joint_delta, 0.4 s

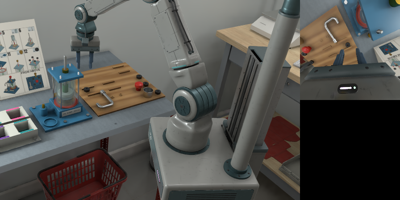R joints 55 32 9 96 -6 52 -139, 415 -397 1000, 0 0 -100, 100 10 0, 37. Torso joints 555. Base. Camera 406 967 1750, -17 -82 -55, -99 13 12

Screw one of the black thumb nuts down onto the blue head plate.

R520579498516477402455500 B500500500
